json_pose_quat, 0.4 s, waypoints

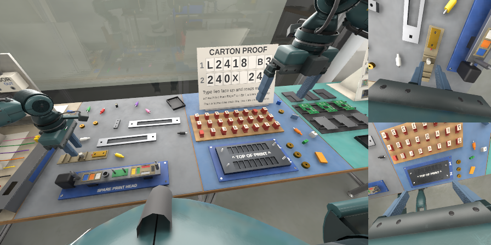R 399 -319 1075, 0 0 -100, 0 -100 0, 110. L 466 338 857, -2 0 -100, -100 -1 2, 28. Base. Head -8 45. Camera 110 -11 1298, 70 -10 -71, -14 -99 0
{"right": {"position": [0.399, -0.319, 1.075], "rotation": [0.000, -1.000, 0.001, 0.000], "gripper": 0.110}, "left": {"position": [0.466, 0.338, 0.857], "rotation": [0.006, 0.709, -0.705, -0.006], "gripper": 0.028}, "base": [0.000, 0.000, 0.000], "head": [-0.141, 0.785]}

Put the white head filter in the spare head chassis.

{"left": {"position": [0.468, 0.336, 0.826], "rotation": [0.000, 0.706, -0.708, -0.005]}}
